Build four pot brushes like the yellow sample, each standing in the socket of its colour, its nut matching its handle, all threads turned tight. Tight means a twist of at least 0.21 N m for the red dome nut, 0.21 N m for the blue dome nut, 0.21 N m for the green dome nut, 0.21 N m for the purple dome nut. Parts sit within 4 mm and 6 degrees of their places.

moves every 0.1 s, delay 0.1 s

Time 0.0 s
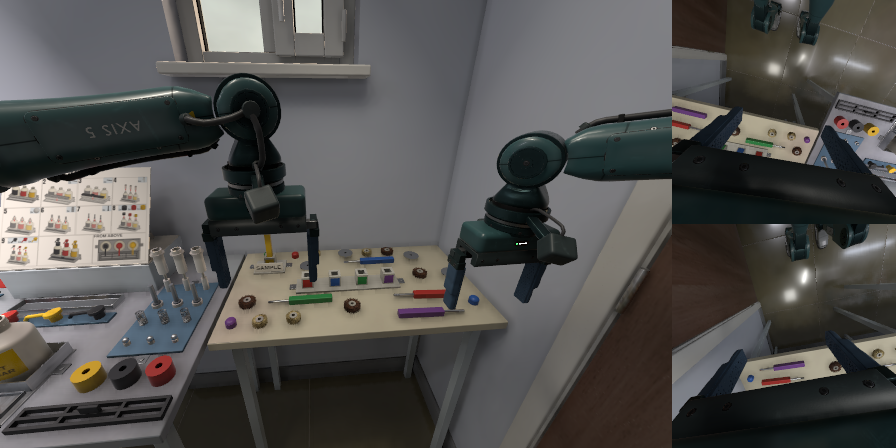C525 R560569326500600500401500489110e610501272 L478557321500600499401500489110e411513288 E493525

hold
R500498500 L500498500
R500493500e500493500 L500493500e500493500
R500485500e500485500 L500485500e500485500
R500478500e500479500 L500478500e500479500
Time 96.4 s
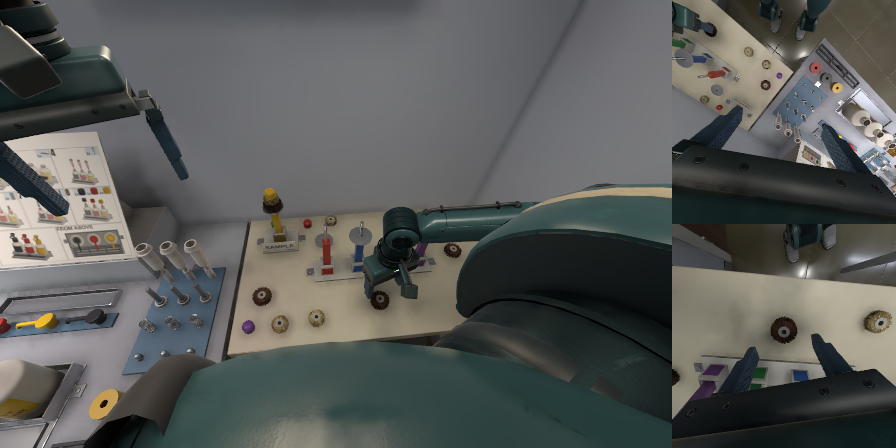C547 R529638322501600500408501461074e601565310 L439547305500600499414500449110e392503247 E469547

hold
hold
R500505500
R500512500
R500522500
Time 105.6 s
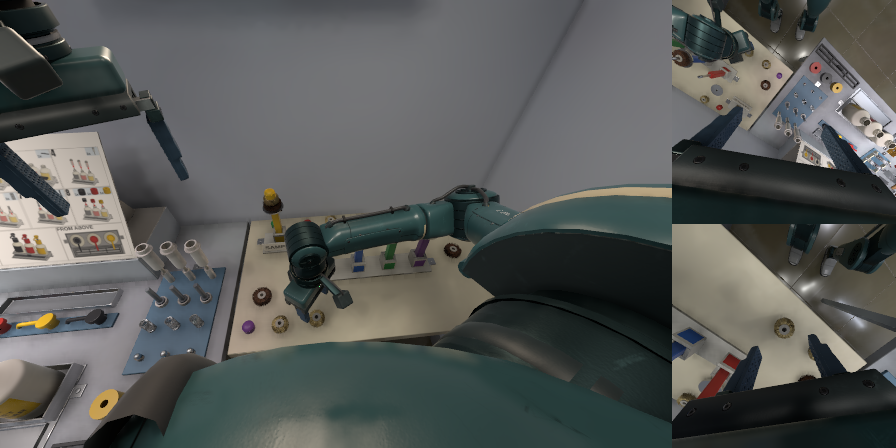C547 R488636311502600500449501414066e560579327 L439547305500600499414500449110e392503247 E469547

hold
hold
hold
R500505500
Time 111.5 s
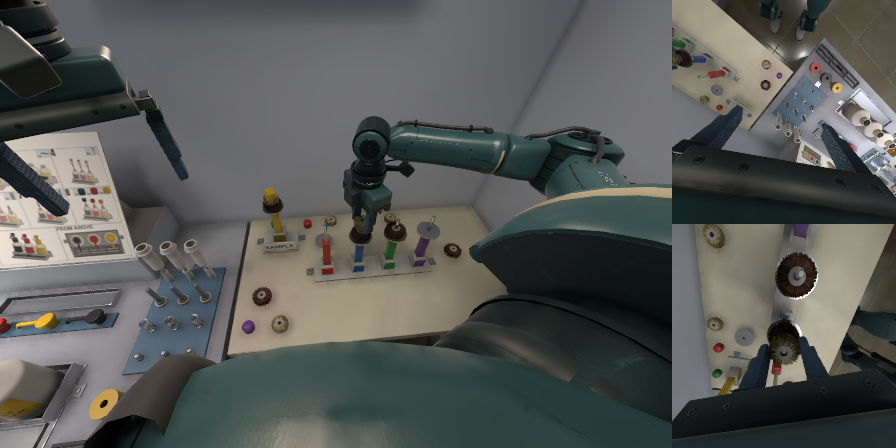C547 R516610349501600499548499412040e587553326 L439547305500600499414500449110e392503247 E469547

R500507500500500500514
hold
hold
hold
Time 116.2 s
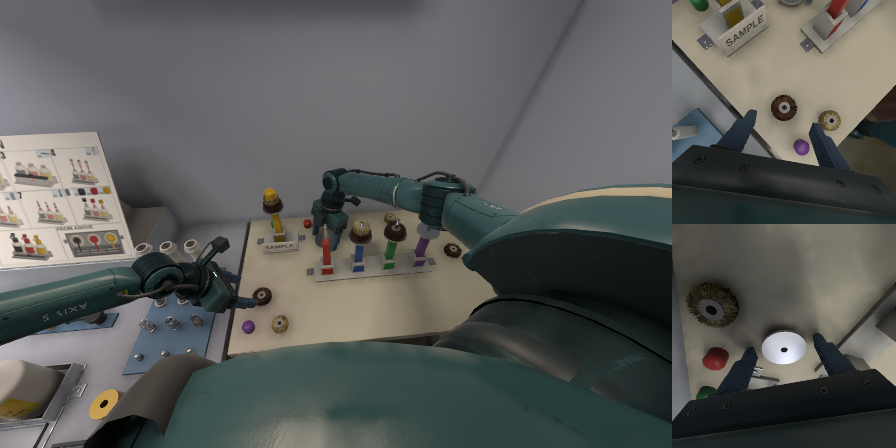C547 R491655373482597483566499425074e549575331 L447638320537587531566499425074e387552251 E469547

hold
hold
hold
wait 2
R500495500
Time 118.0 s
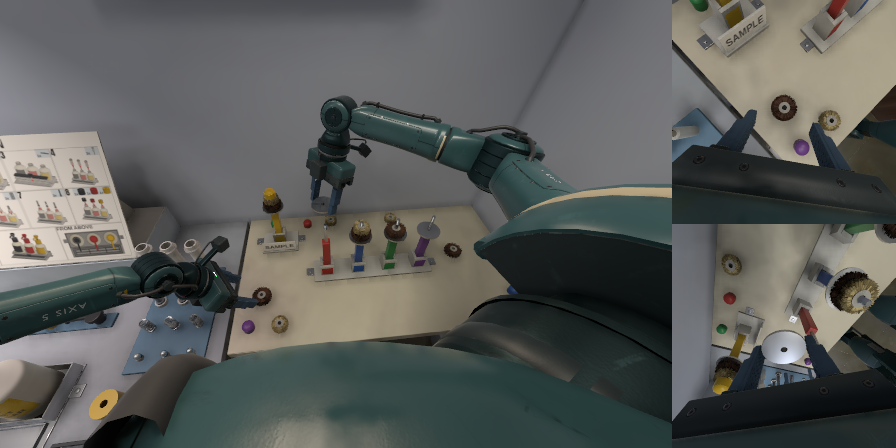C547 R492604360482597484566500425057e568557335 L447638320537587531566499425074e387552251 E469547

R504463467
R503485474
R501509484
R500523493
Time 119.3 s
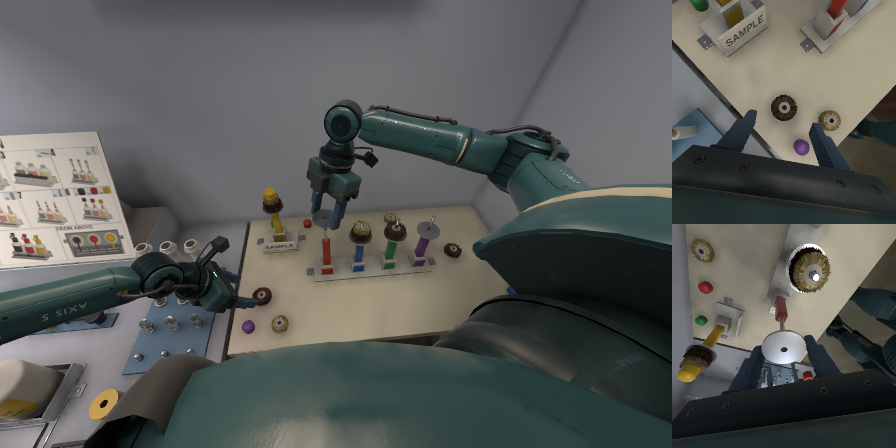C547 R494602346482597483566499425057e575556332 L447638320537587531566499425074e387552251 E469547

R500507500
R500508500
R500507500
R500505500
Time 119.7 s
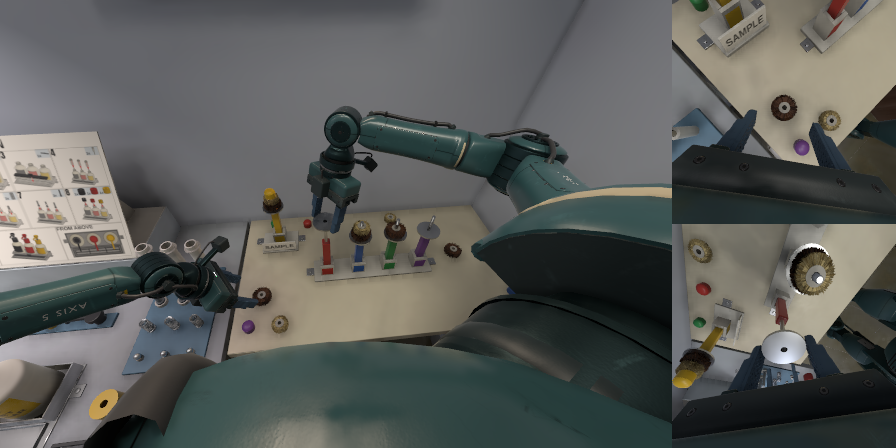C547 R494606346482597483566499425057e575557332 L447638320537587531566499425074e387552251 E469547

hold
hold
hold
R500505500 L502505502
R500511500 L505511504
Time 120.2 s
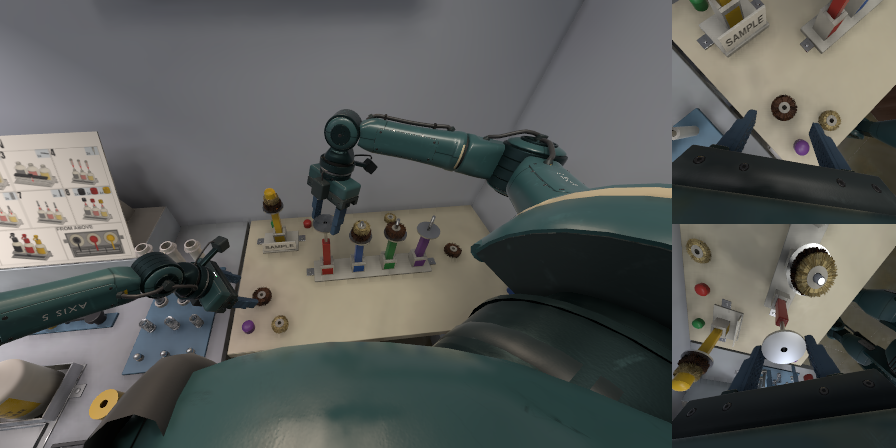C547 R494606347482597483566499425057e575557332 L447638320537587531566499425074e387552251 E469547

R500518500 L508519506
R500523500 L510524508
R500524500 L510526508
R500521500 L509524508
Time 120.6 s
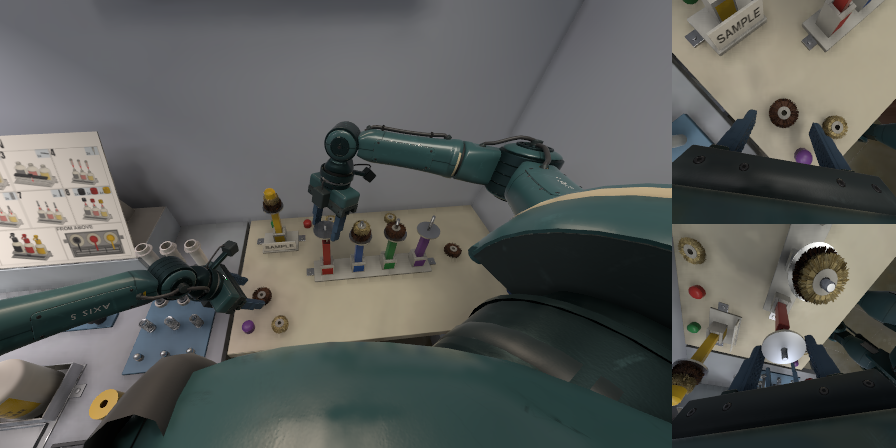C547 R494613346482597483566499425057e574560331 L450645323537587531566499424074e391557254 E469547

R500514500 L506518506
R500508500 L504511504
L502505502
hold
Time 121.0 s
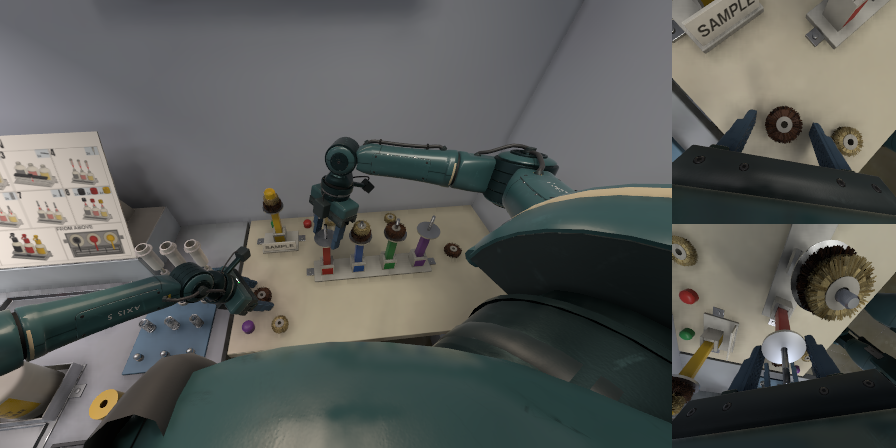C547 R494620346482597483566499425057e574562331 L453653325537587531566498425074e396563257 E469547

hold
R500500500500500500511 L499500500500500500462
hold
hold
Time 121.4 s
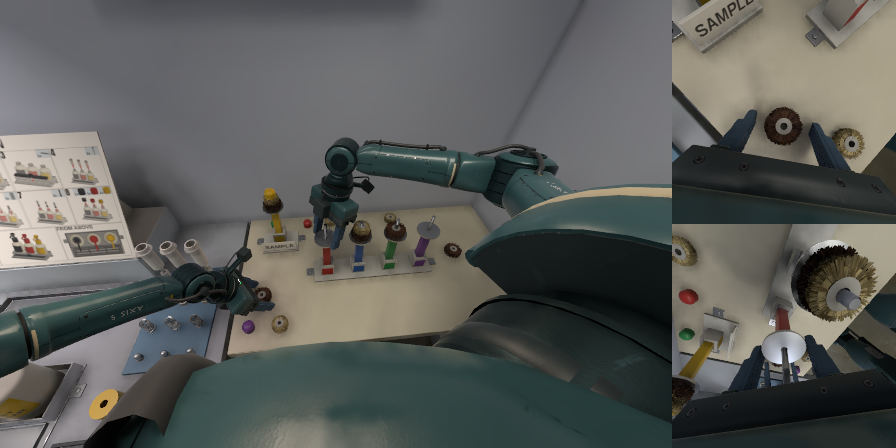C547 R494620346482597483566499425057e574562331 L453653325538587531566499425069e396563257 E469547

hold
hold
hold
hold
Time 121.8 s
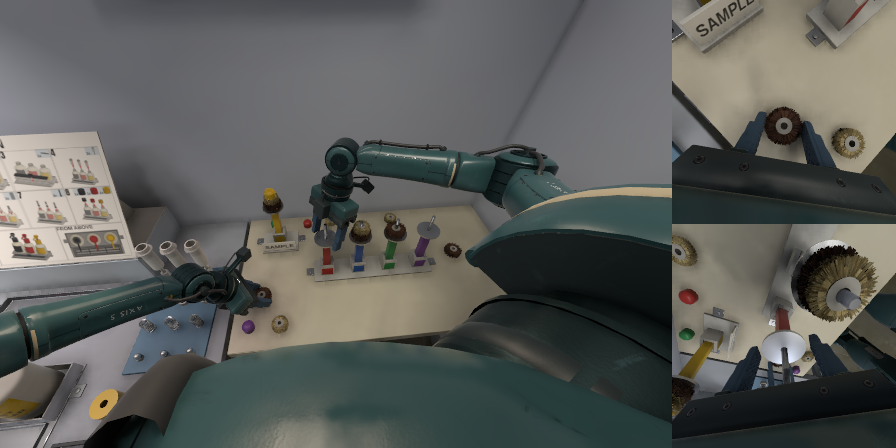C547 R494620346482597483566499425068e574562331 L453653325538587531566499425049e396563257 E469547

hold
R500496500 L500495500
R500489500 L501489500
R502474501500501500500 L504475502500501500500
R506462502500502499500e506482503 L508462504500502500500e495475505
R515457505501505498500 L517455508500506500500e500473509
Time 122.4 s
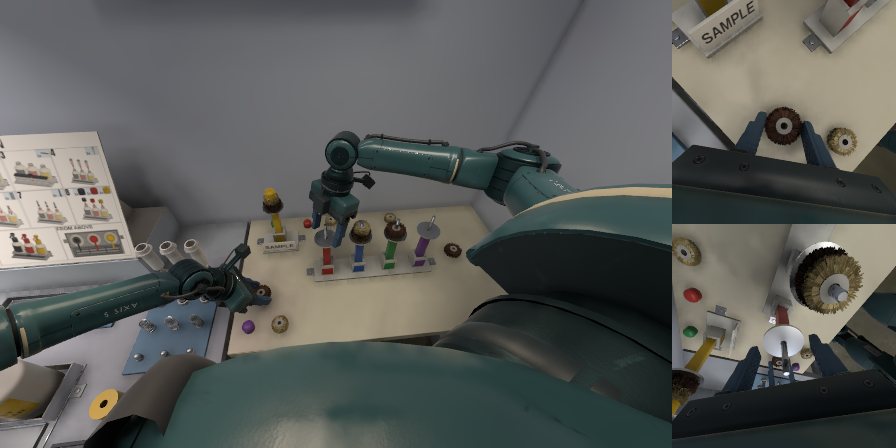C547 R494615347482597483565499424068e575560331 L454648326538587531565499424049e395560257 E469547

R526461507502510497506 L526455511500510500500
R538476511503515496500 L532457514500512500500
R547491515503519495500 L534459516500513500500
R552501517503522494500 L535461517500514500500
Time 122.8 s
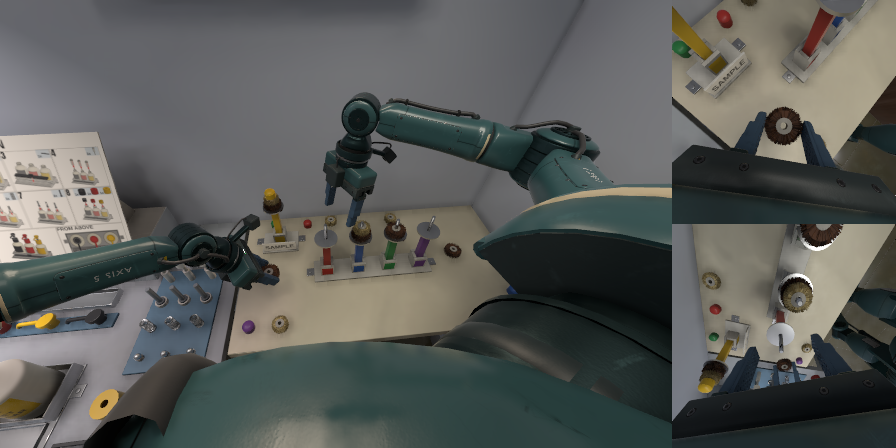C547 R505599350484598489554499416074e583552329 L463629330541587526555499417049e397550262 E469547

R554503518503524493500 L535460517500514500500
R555504517502525492500 L535459517500514500500
R555504516501525492500 L534460516500514500500
R557504517501525492500 L535459517500513500500
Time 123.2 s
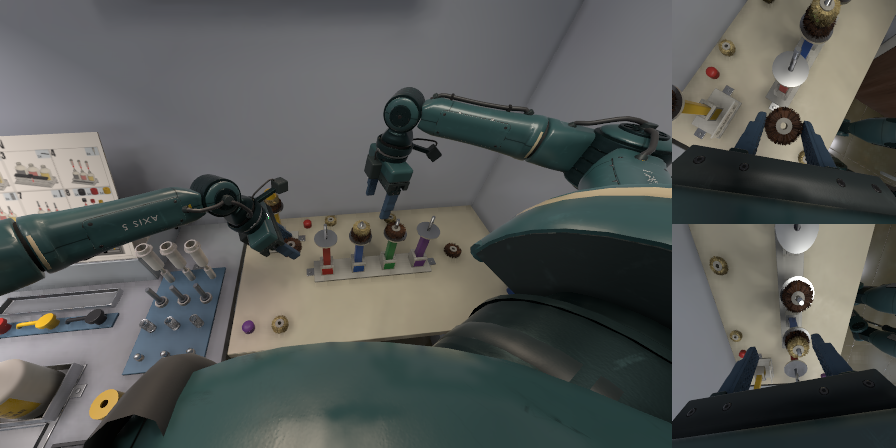C547 R527600357492600497522499403074e597547320 L478612337545587517537499407049e407546270 E469547

R556504517501525492500 L534462516500512500500
R556503516500525491500 L529473514500508500500
R555503515499524491500 L522488511501504500500
R555503515498525492500 L514503508
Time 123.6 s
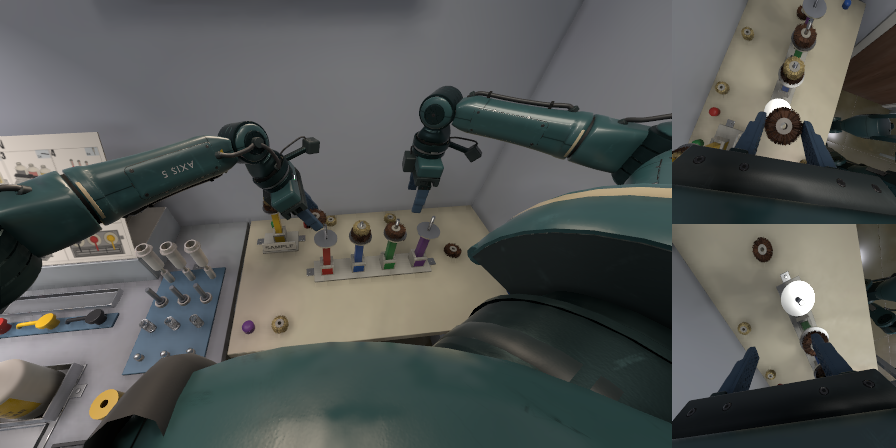C547 R551602363503600499485499401074e604542313 L492597343548588509521499402049e422541278 E469547

R554505514497525492500 L507514505
R548515510497524493500 L502514502500500500500
R540527505497523493500 L500508500
R531539499496521494500
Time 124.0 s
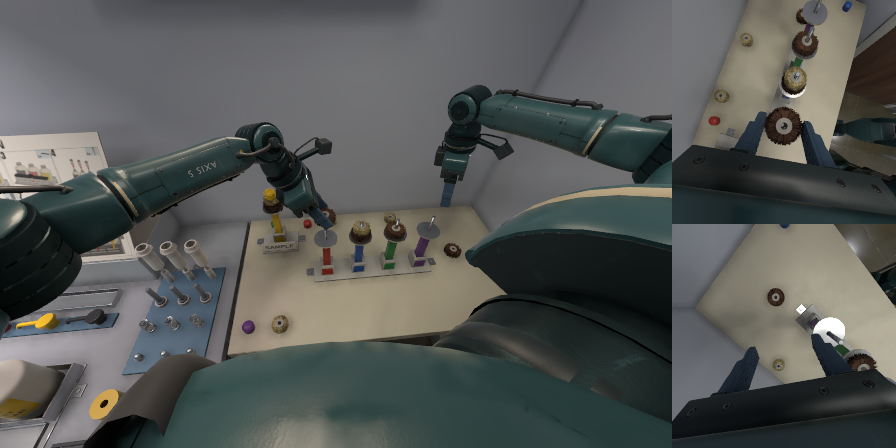C547 R574605369513599492450499413074e607541310 L496600346548587509519499402049e427543279 E469547

R523547495496519495500
R518550493497515496500 L500500501
R512547493498510498500
R508540494499506499500
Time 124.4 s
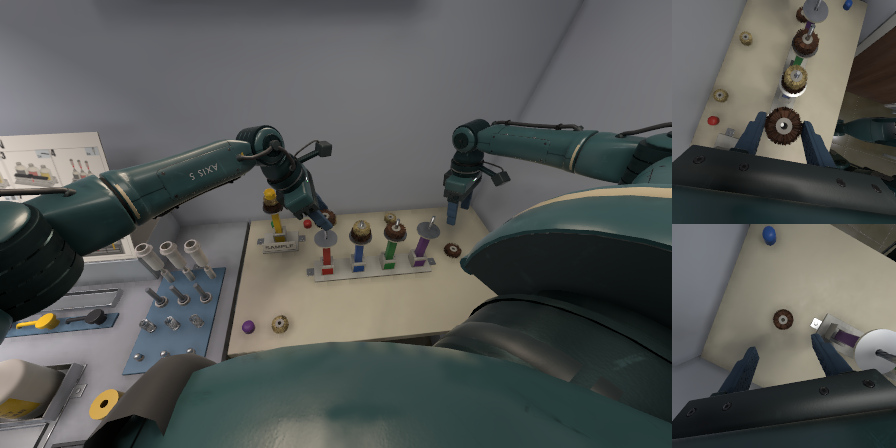C547 R585623367517597482428500431074e605545312 L496601346548587509519499402049e427544279 E469547

R505530495
R503517497
R501508499
hold
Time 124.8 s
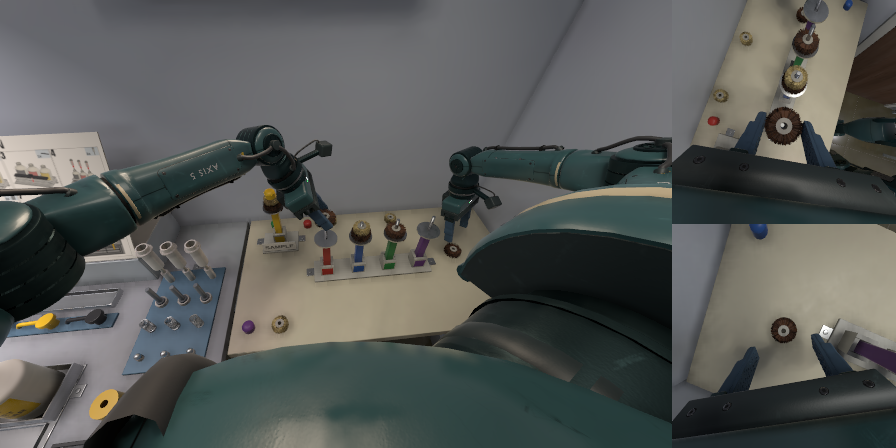C547 R588637365517597480424500435074e603549313 L496601346548587509519499402049e427544279 E469547

hold
hold
L500502500
L500504500
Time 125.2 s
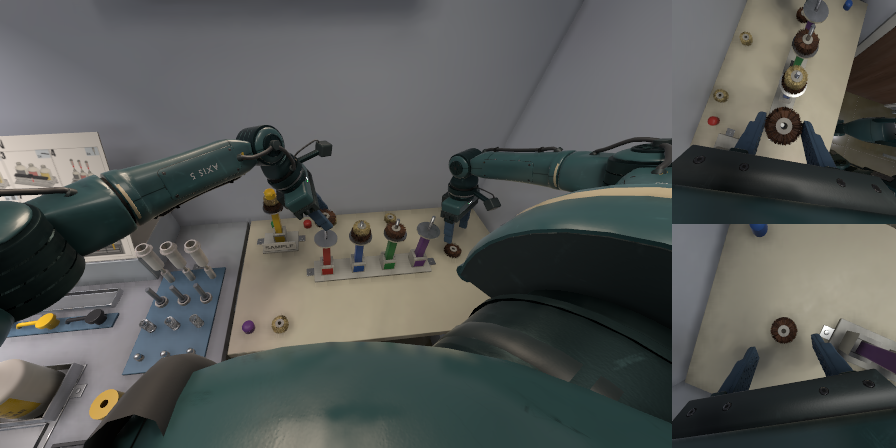C547 R588637365517597480424500434074e603550313 L496601346548587509519499402049e427544279 E469547

L500506500
L500507500
L500508500
L500507500
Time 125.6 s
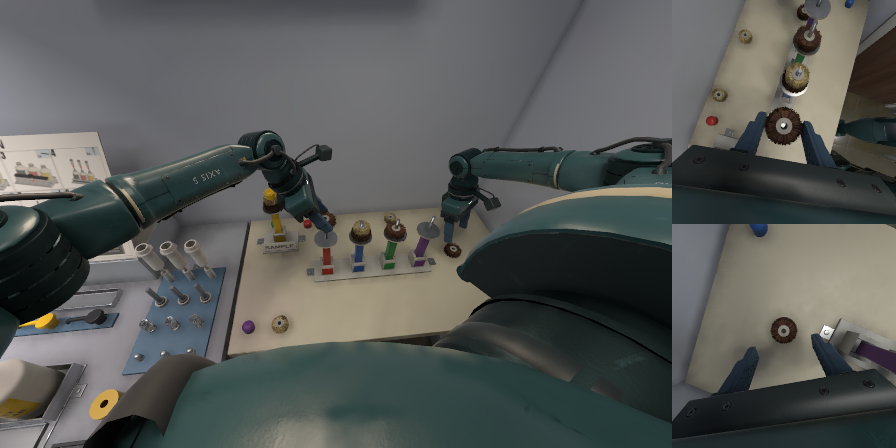C547 R588637365517597480425500434074e603550313 L496604346548587509519499402049e428545279 E469547

L500505500
hold
hold
hold
R501505499 L500504500
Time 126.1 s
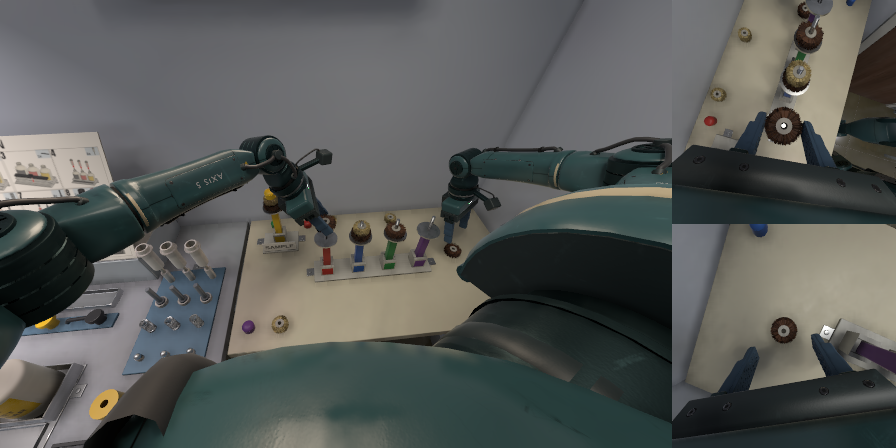C547 R588637365517597480424500434074e603550313 L496606346548587509519499402049e428546279 E469547

R502512498 L500509500
R503521496e496504504 L500515500
R504527495 L500518500
R504528496 L500518500
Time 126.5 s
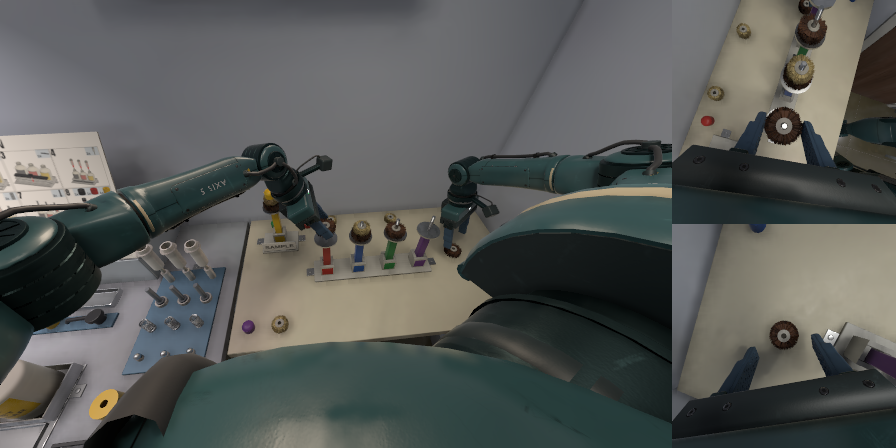C547 R589644364517597480425500434074e602551314 L496610346548587509519499402049e429548279 E469547

R505527495 L500515500
R503519496 L500511500
R502512498 L499507500
hold
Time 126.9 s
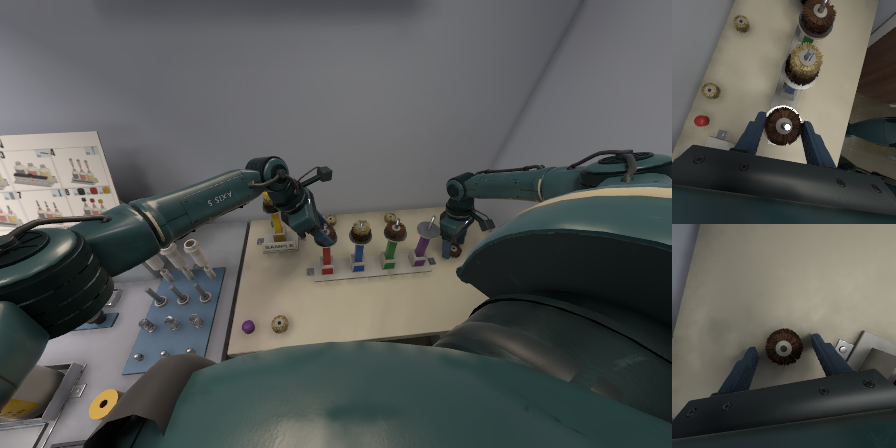C547 R591653362517597480425500434074e600554315 L496615346548587509519499402049e430552279 E469547

R500502500 L500501500
hold
R500500500500500500462 L500501500499500500514
hold
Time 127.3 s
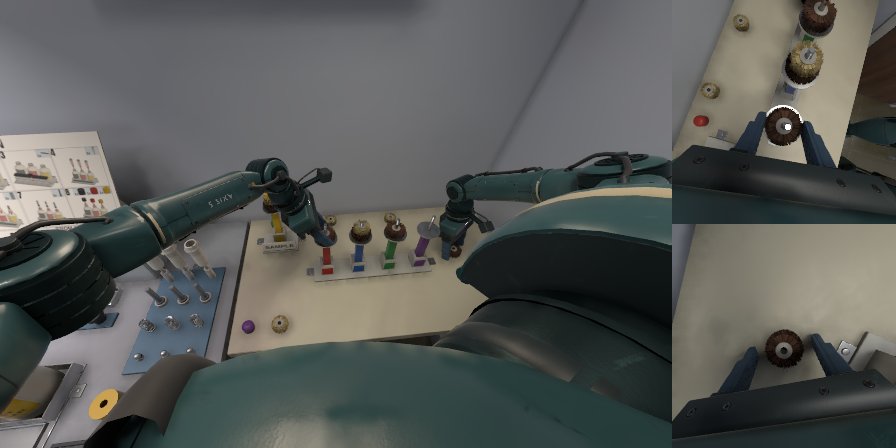C547 R591654362517597481425500434074e599555316 L496616346548587509519499402049e430552279 E469547

L501500500500500500500
hold
hold
hold
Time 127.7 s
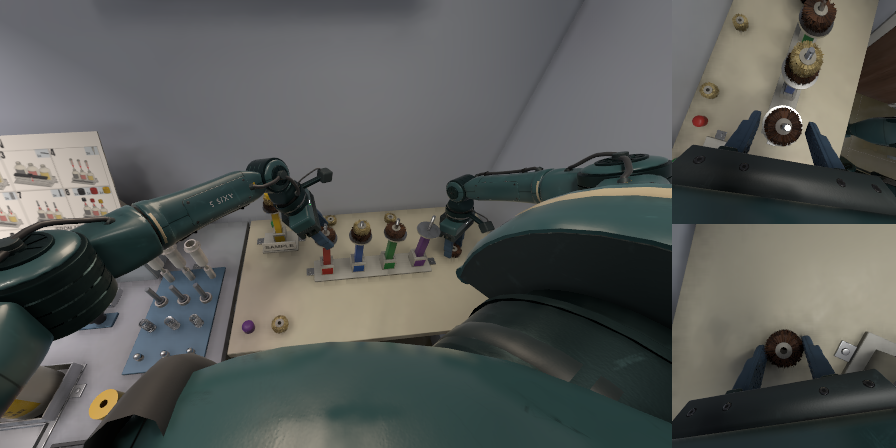C547 R591654362517597480425500434049e599555315 L496616346548587508519499402063e430552279 E469547

hold
hold
R500496500 L499495500
R499489500 L499489500
R499474500500499500500 L498477498500502500500
